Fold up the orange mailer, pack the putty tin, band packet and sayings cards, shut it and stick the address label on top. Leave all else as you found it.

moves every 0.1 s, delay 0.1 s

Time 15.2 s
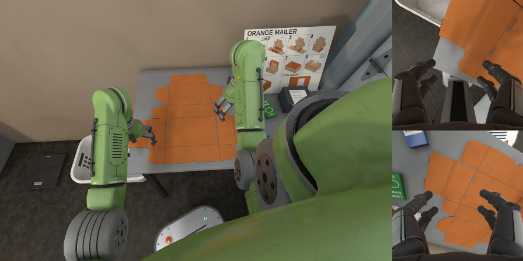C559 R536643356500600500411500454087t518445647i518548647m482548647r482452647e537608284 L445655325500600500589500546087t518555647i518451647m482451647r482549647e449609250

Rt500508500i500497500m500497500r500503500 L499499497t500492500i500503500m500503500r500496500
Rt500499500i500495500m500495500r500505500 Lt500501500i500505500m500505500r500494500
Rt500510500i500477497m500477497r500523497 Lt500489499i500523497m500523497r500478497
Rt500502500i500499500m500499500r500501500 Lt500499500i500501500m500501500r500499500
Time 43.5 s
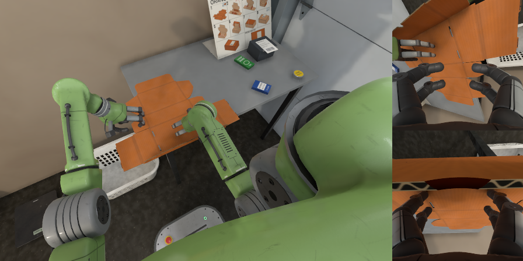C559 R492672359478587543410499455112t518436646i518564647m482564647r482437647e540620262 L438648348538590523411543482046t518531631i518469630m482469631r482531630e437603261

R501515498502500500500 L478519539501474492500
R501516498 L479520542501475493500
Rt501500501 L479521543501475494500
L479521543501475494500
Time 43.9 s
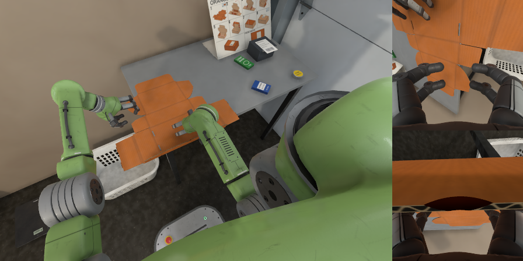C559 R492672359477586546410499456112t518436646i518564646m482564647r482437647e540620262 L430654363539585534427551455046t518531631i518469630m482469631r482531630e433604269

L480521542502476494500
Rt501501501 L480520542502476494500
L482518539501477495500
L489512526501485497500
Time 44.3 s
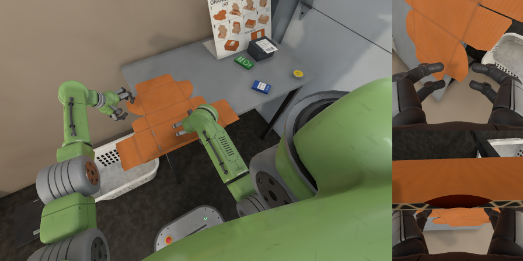C559 R492672359477586545410500456112t518436646i518564646m482564647r482437647e540620262 L422662380534582547452558434046t518531631i518469630m482469631r482531630e428603278

Rt502501501 L496506512501494500500
hold
Ri500499501
hold
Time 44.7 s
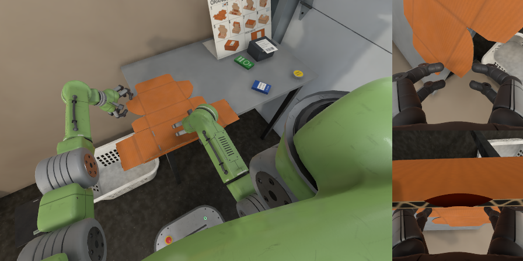C559 R492672359477586545410500456112t518436647i518564646m482564647r482437647e540620262 L420664385530581550459559430046t518531631i518469630m482469631r482531630e427601283

hold
hold
hold
L501512501
Re501508499 L501523501500499500500e500502501
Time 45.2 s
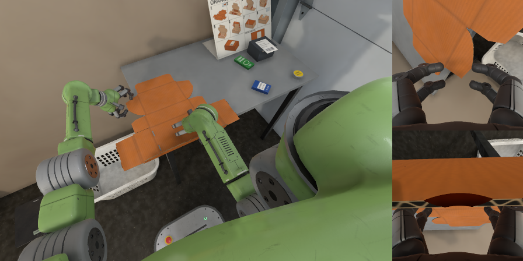C559 R492672359477586545410500455112t518436647i518564646m482564647r482437647e540620262 L420666385530581550458559431046t518531631i518469630m482469631r482531630e427602283

Rt501502500 L501530501
L501529502
L503525505
Ri500499502 L505519509
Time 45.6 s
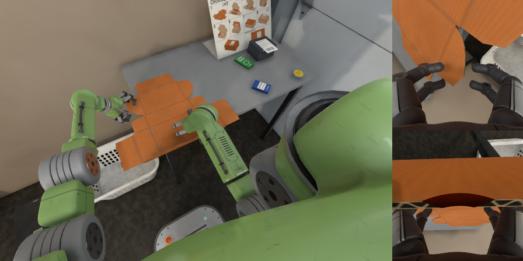C559 R492671359477586545411500455113t518436646i518564646m482564647r482437647e540621262 L420676385530581550459559430046t518531631i518469630m482469631r482531630e427603284

L509511516
L511504520
L511495520501500500500
Ri500499501 L509490515503500500500e505498504
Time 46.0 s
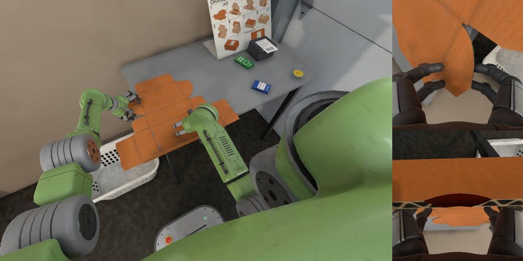C559 R492671359477586545411499455112t518436646i518564647m482564647r482437647e540621262 L424679391530581551459559430046t518531631i518469630m482469631r482531630e427600291

Rt501502501 L506485507505500500500e506515488
L504481500507501500500
Re501508499 L505479497512503499500
L509481496515506499500
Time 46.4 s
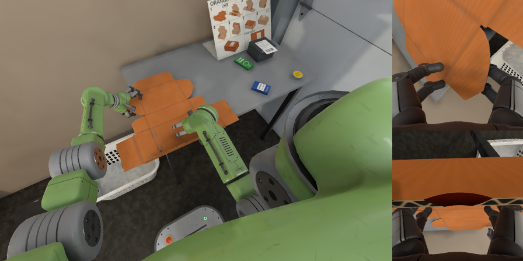C559 R492673359477586545411499455112t518436646i518564647m482564647r482437647e540622262 L427673394531575559458566438047t518532631i518469630m482469631r482531630e430608286

Rt502502502e501508499 L511483496517509499500e504523474
L512484496518510499500
Ri500499500 L512489495517511499500t500498499
Ri500499500 L512491494517512500500t500497499
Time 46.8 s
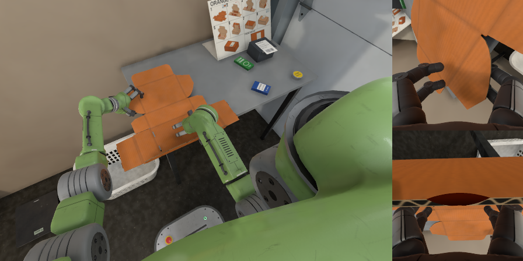C559 R492673359477586545411500455112t519436647i518564647m482564647r482437647e540624262 L432666392541559570452579462048t518533631i518469630m482469631r482531630e431617276

L511492493517512501500
Rt501502500 L511493493516512502500t500496499
Rt501503500 L511493493516512502500
L511493492516512502500t500496498
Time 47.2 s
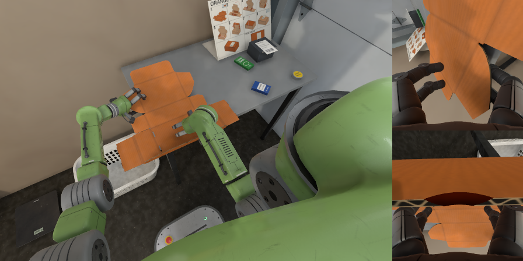C559 R492673359477586545411500455112t519435647i518564646m482564647r482437647e541624262 L437662389552543574445583491048t518533631i518469630m482469631r482531630e431622272

L510494491515513501500t500496498
L509494490515513501500t500496498
L508493490515513502500
L509494490515514502500t500496499
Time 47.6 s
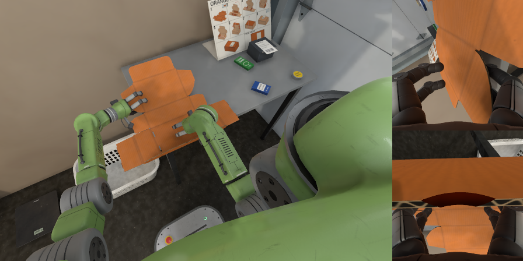C559 R492673359477586545410500455113t518436646i518564646m482564647r482437647e541624262 L440659385563529572444581516047t518532630i518469630m482469631r482532630e430624271

Ri500499502 L509494490515514502500
L509494489515513503500t500496499r500499500
L510494488514512505500r500498500
Rt501504501 L510493486515511507500
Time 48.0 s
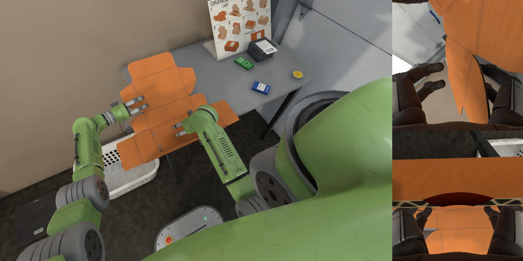C559 R493673359477586545411499455112t519435646i518564647m482564647r482437647e541624262 L444656379575516564446571546046t518530630i518469630m482469631r482532630e427623273

L511493485515510508500
L511493485515510508500r500499501
L511493485515510509500
L511493484516509509500t500498500
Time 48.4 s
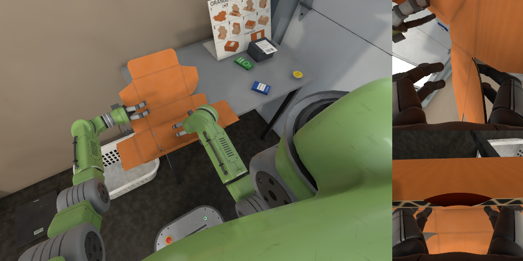C559 R493673359477586545410499455112t519436646i518564647m482564647r482437647e541624262 L447653373581511558446554565045t518530630i518469630m482469631r482531631e427624271

L511492483516508509500
L511492482516507509500t500499500
L511492482517506509500
L511492481517506509500r500500499
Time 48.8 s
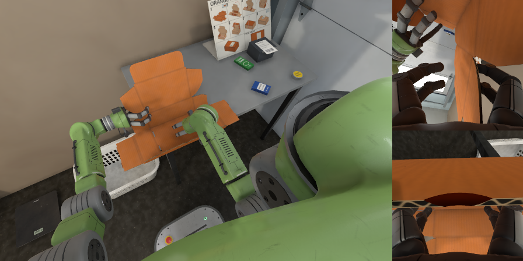C559 R492673359477586545410499455112t518436646i518564647m482564647r482437647e540624262 L451649365585509552448530580045t518530630i518469630m482469631r482530631e429628266

L512491478516506508500t500499500
L513492475515506507500t500499500
Rt501504502 L515494471514505507500t500499500
Ri500498500 L515497470512505506500t500499500r500501500
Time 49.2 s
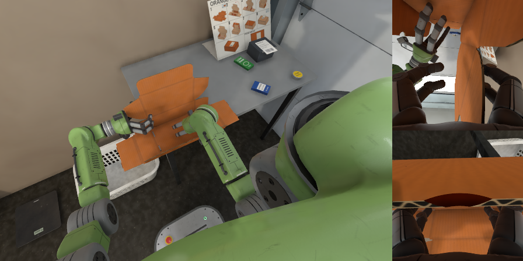C559 R492673359477586545410500455112t518436646i518564647m482564647r482437647e540624262 L456645354588507547453502588046t518531631i518469630m482469631r482530630e434634256

R501517498 L515502471508503504500t500499500
L514506474506502502500
Rt501504501 L512509477504501501500t500499500
L510511481503501499500
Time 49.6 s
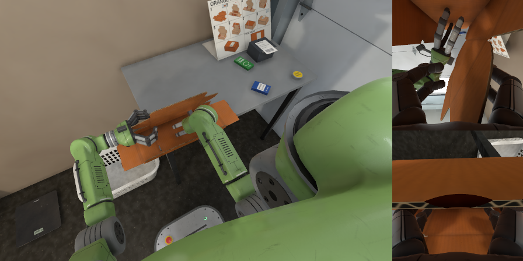C559 R492673359478586546410500456112t518436647i518564646m482564647r482437647e540624262 L462646344589507545456491589046t518531631i518469630m482469631r482531630e438638248

L509512485502501498500
Ri500498502 L507510489501501497500
L499502504497500498500
L491493521494500499500
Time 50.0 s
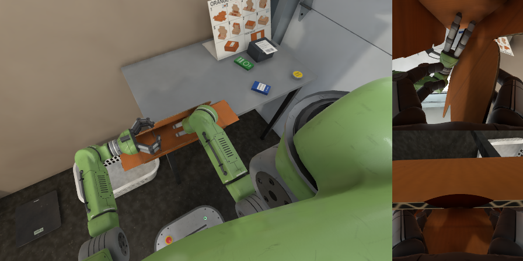C559 R492673359477586546410500456112t518436647i518564646m482564647r482437647e540624262 L464649339589504545456490589049t518534632i518469630m482469631r482531630e441640242

L486488532492500499500t500495499
Rt502504500 L484489535492500498500
L482492535491499497500
L482494535491499496500
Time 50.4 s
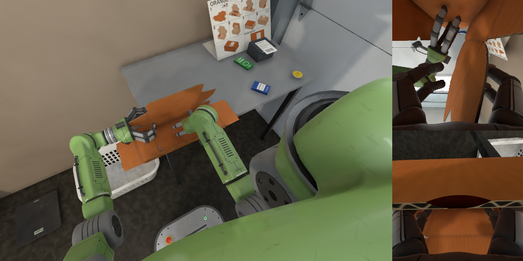C559 R492673359477586546410500456112t518436646i518565646m482564647r482437647e540624262 L458645350590506544456499590045t518529631i518469630m482469631r482531630e436636251

Ri500497501 L482497533489499495500t501500500
L483498530488498495500
L484501526487498494500t500501501
Rt501504502 L486502522487498494500
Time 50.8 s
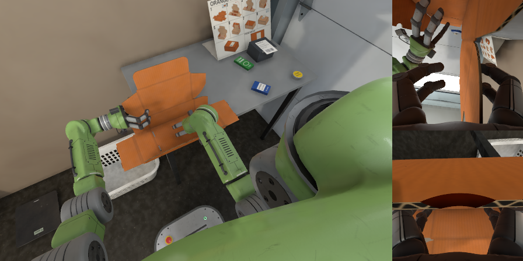C559 R492673359477586545411500455113t519436646i518565646m482564647r482437647e540624262 L452644362590506544456516588045t519530631i518469630m482469631r482531630e429628265

Ri500497502 L491502514491499496500
L496501506495499499500t500501499
hold
Ri500497502
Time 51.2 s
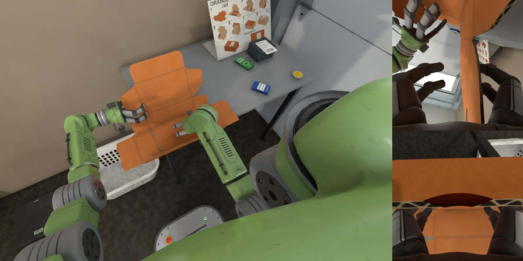C559 R492673359477586545410500456112t518436647i518564647m482564647r482437647e540624262 L448644367589507544456528585046t519531631i518469630m482469631r482531630e425623272

hold
hold
R500508501492500496500t500507500i500494500m500494500r500505500
R498498505486500492500t500512500i500489500m500489500r500511500 Lr500499500
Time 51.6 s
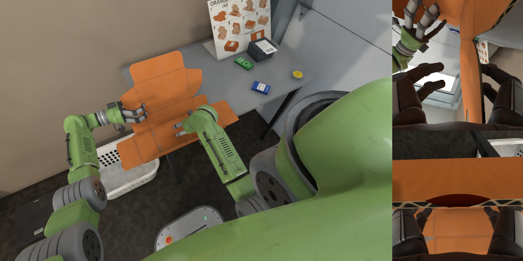C559 R492673359477587545410499456112t518436647i518564647m482564647r482437647e540624262 L448644367589507544455528585047t519531631i518469630m482469631r482531630e425623272

R498484510481500490500m500488500r500512500
R501471515480499490500t500509500i500488500m500488500r500512500
R510464519481493492500t500504500i500489500m500488498r500512498
R519466522483485495500t500504500i500489497m500488494r500512494e485476554
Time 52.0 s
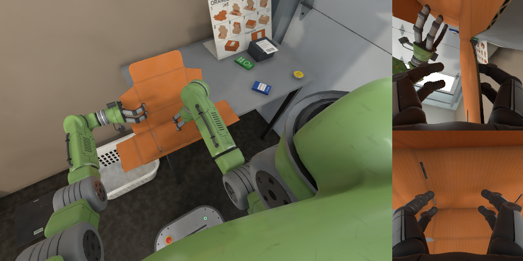C560 R493666362489597520411499454087t518449647i518552647m482549647r482451647e533618277 L449644366589507544455528585047t519531631i518469630m482469631r482531631e426623270

R528472524489477501500t500505500i500488492m500487488r500512488e496483545
R533480524494471507500t500507498i500487486m500488486r500512486
R536485523496469511500t500509494i500489487m500496493r500504493
R535486522497468512500t500509491i500496493m500497495r500503495 L501500499
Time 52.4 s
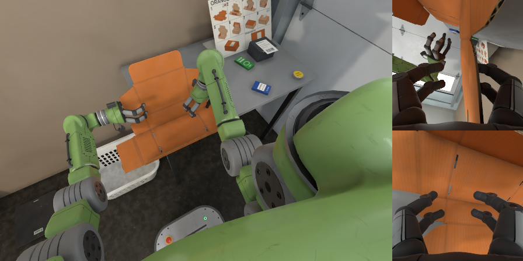C560 R504656371482598501432488427063t518456646i518535636m482532633r482467633e531610295 L449644366589507545455528585047t519531631i518469630m482469631r482531631e426623270

R533487521499469512500t500510488i500498497
R529489522500469513500t500512493i500495499m500494498r500506498
R521496522502470514500t500516497i500481491m500482492r500519492
R513502523504471516500t500497501i500500499m500501500r500499500
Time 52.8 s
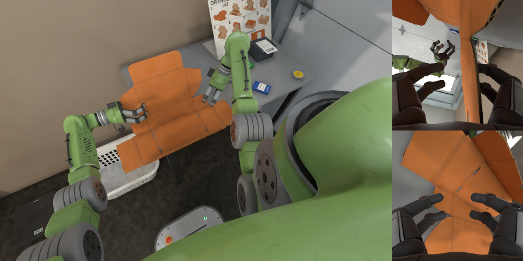C560 R517652382464592485480477405036t518473634i518525630m482525629r482475629e539603314 L449644366589507545455528585047t519531631i518469630m482469631r482531631e426623270

R504509522506473518500t500497497i500504501m500504501r500496501
R498513522507475520500t500494497i500510503m500510503r500490503
R493518520507477520500i500505501m500505501
R491521518508479518500t500500498
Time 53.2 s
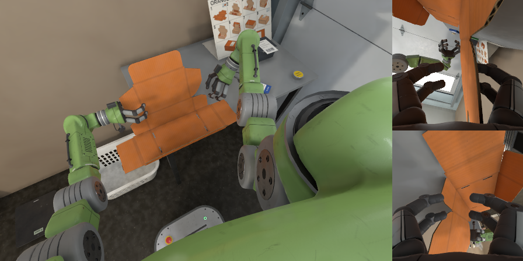C560 R518655390449583477517483403044t518469632i518529630m482529630r482471630e543602325 L449644366589507545455528585047t519531631i518469630m482469631r482531631e426623270

R489521508506487512500
R489519499504495505500
R489518493503499501500
R489517491
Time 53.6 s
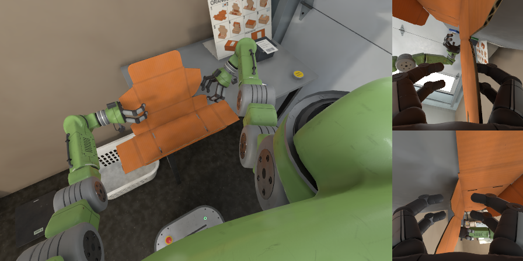C560 R513664392441576472536494407045t518469630i518530630m482531630r482469630e544604333 L449644365589507544455528585047t519531631i518469630m482469631r482531631e426623269

R490517491502501500500
R490517492
R491517493
R492515493501500500500e496514494
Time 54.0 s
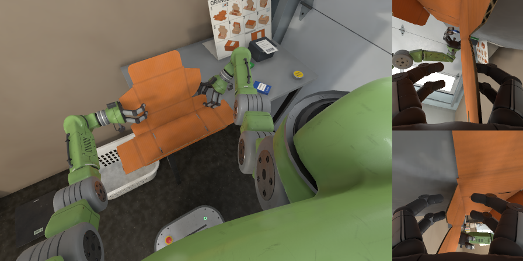C560 R509672390441576474535495407045t518469630i518530630m482531630r482469630e542610330 L449644366589507544455528585047t519531631i518469630m482469631r482531631e426623270

R494510495
hold
R499498499
hold
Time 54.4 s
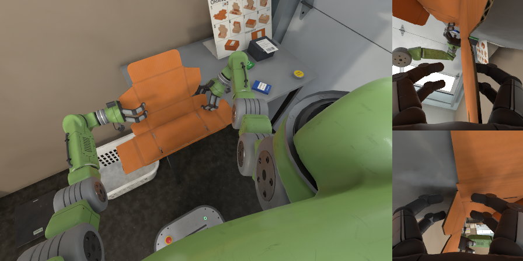C560 R508674389441577474535496406045t518469630i518530630m482531630r482469630e541612329 L449643366589507544455528585047t519531631i518469630m482469631r482531631e426623269

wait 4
R499498497
hold
hold
hold
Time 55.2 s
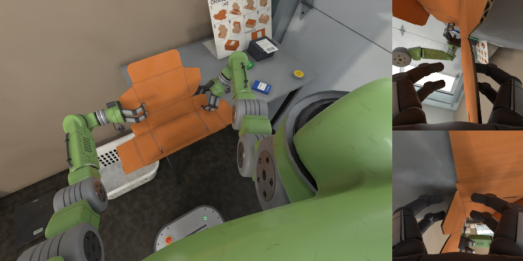C560 R508673389441577475535496406045t518469630i518530630m482531630r482469630e541612328 L449643366589507544455528585047t519531631i518469630m482469631r482531631e426623269

Rt500504500i500498500m500497500r500502500
Rt500507500i500495500m500495500r500505500
hold
Ri500495500m500495500r500505500
Ri500496500m500495500r500505500
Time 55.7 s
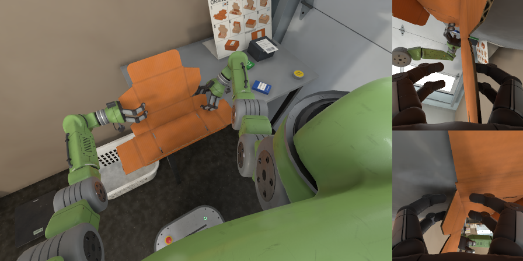C560 R508674389441577475535496406036t518475630i518527630m482527630r482473630e541612328 L449643366589507544455528585047t519531631i518469630m482469631r482531631e426623269

Rt500501500i500496500m500495500r500505500
Rt500502500i500496500m500495500r500505500
Rt500503500i500496500m500495500r500505500
Rt500503500i500496500m500495500r500505500
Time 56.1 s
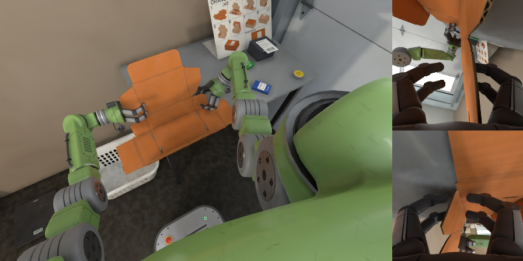C560 R508674389441577475535496406028t518477630i518522630m482521630r482479630e541612328 L449643366589507544455528585047t519531631i518469630m482469631r482531631e426623269

Rt500503500i500496500m500495500r500505500
Rt500503500i500496500m500495500r500505500
Rt500504500i500496500m500495500r500505500
Rt500504500i500496500m500495500r500505500
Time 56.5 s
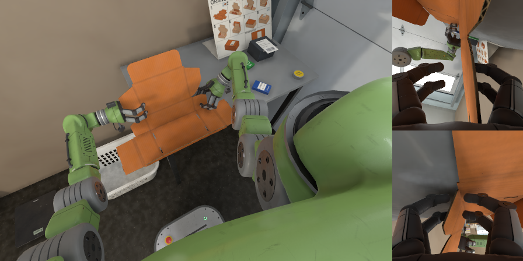C560 R508674389441577475535496406020t518481630i518517630m482515630r482485630e541612328 L449643366589507544455528585047t519531631i518469630m482469631r482531631e426623269

Rt500504500i500496500m500495500r500505500
Rt500504500i500496500m500495500r500505500
Rt500504500i500500501m500495500r500501500
Rt500504500i500501500m500495500r500499499
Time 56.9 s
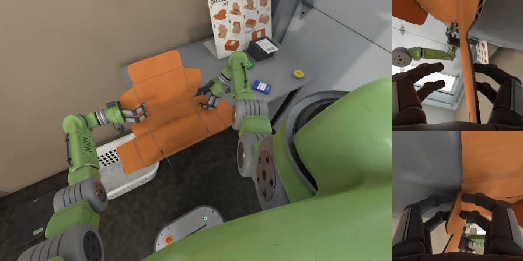C560 R508674389441577475535496406012t518486630i518514630m482510630r482489631e541612328 L449643366589507544455528585047t519531631i518469630m482469631r482531631e426623269

Rt500504500m500500501r500499499
Rt500504500m500501500
Rt500504500
Rt500504500
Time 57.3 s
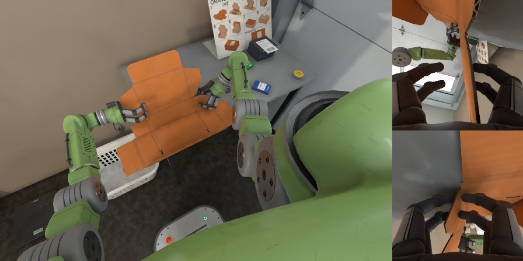C560 R508674389441577474535496406008t518491631i518515631m482508631r482487631e541612328 L449643366589507544455528585047t519531631i518469630m482469631r482531631e426623269

Rt500504500
Rt500502498i500494497m500493496r500506497
Rt500507494i500484491m500484490r500515491
Rt500512490i500477485m500477484r500522485
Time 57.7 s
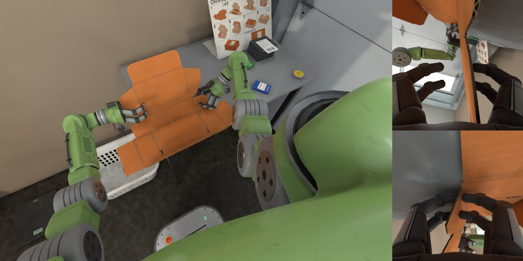C560 R508674389441577474535496406003t518494630i518514630m482508630r482489630e541612328 L449643366589507544455528585047t519531631i518469630m482469631r482531631e426623269

Rt500513489i500478485m500477483r500523484
R500500498501500500500t500513490i500480486r500520487 L498499498
R500502498502500501500i500482487r500519488 L489499492
R500503497504500501500 L479499484
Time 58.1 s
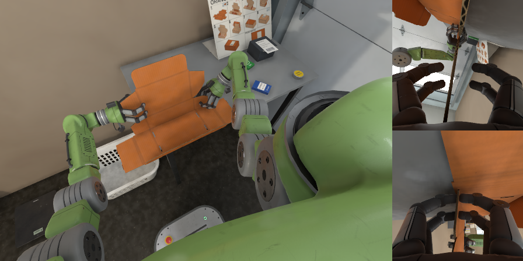C560 R508673389441577475535497407000t518495629i518510629m482507630r482492628e541612328 L448643365589507544455528585047t519531631i518469630m482469631r482531631e425623269

R500505497504500501500 L474500480
R500507496504500501500 L474500480
R500509496504501501500 L474500481500500502500e489497493
R500510496504501501500 L474501480500500506500
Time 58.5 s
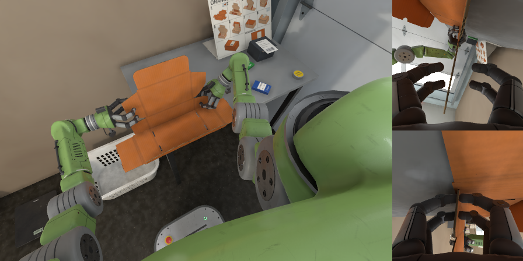C559 R508674389439576479536502407000t518495629i518509629m482508629r482492628e542615326 L438643358589507545455528585047t519531631i518469630m482469631r482531631e422624266

R500511496504500501500 L477504480500500516500
R500513495504500501500i500481485r500519487 L481508479499500527500
L485509481498500533500
L487509482498500535500
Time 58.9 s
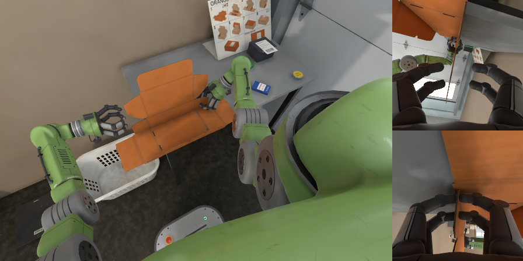C559 R508675390437576483535509407000t518495629i518509629m482508629r482492627e542617324 L429646351585526545450518585047t519531631i518469630m482469631r482531631e422627261

R500512497 L488510483498500535500
L489509485498500532500
L493506491499500521500
hold
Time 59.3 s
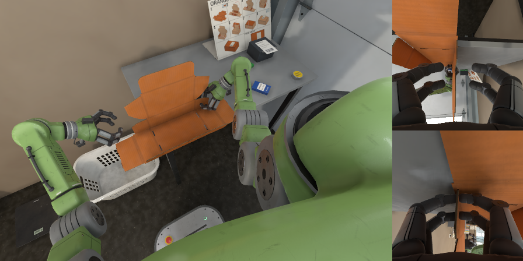C559 R508675390437576484535510407000t518494629i518509629m482508628r482493627e542618324 L422652343560566545446491584047t519531631i518469630m482469631r482531631e428630254

L501501500
L501501501
hold
hold
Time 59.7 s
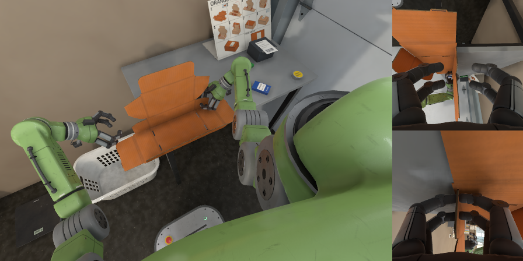C559 R508675390437576484535510407000t518494629i518509629m482508628r482493627e542618324 L422652343558568545447490584047t519531631i518469630m482469631r482531631e428630254

hold
hold
L502499501
L502499501500500501500
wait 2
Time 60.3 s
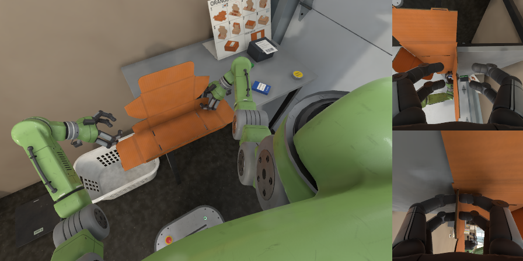C559 R508675390437576484535510407000t518494629i518509629m482508628r482493627e542618324 L422652343558568545447490584047t519531631i518469630m482469631r482531631e428630254

hold
R500512496498500498500 L503516505500499512500
R500512497496500497500 L505532508500498525500
R500512497495500497500 L508539509500498532500
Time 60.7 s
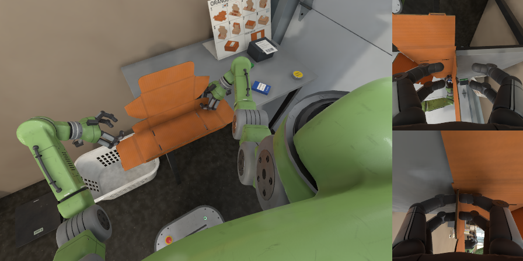C559 R508675390438576483535508407000t518494629i518509629m482508628r482493627e542617325 L423658344546576546448481584047t519531631i518469630m482469631r482531631e432633253

R500512497495500497500 L509537510500498532500
L514529511501498525500
L520519510502499517500
L524510505503499510500
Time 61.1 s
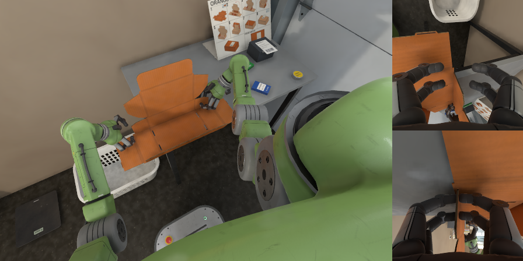C559 R508675390439577480536504407000t518494629i518509629m482508628r482493627e542615327 L426670348518586547456464582047t519531631i518469630m482469631r482531631e439637250

L526505498502499506500
L525501490501499503500
L524500485499499502500
L526500485499499502500
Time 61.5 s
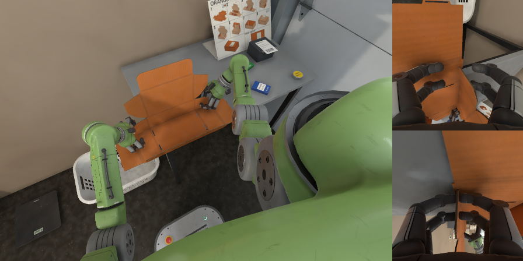C559 R508675390439577480536504407000t518494629i518509629m482508628r482493627e542615327 L436672345511586549458459581047t519531631i518469630m482469631r482531631e445639244

L530500490
L534500498500499502500
L535500506500499504500
L534501513500499504500
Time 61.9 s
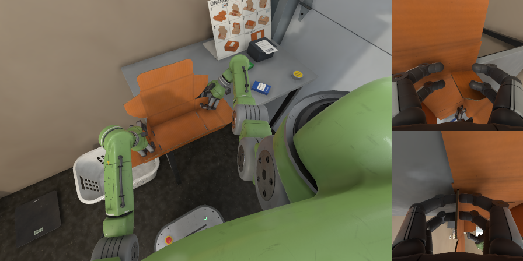C559 R508675390439577480536504407000t518494629i518509629m482508628r482493627e542615327 L450672343506587549458458580047t519531631i518469630m482469631r482531631e450640239

L532501517500498504500
L528501519501498505500
L523501519502499505500
L515502517503499504500r500501500
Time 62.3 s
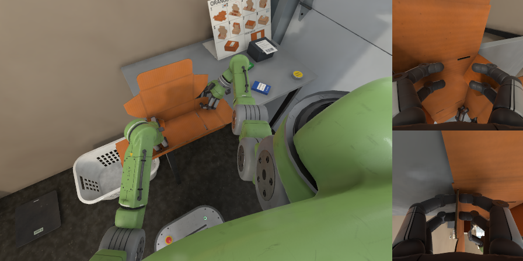C559 R508675390439577480536504407000t518494629i518509629m482508628r482493627e541615327 L461672349499586550459454578047t519531631i518469630m482469631r482530630e453639245

L508502513502500503500
L504498503494500499500
L502491494487499495500
L499479488484499493500
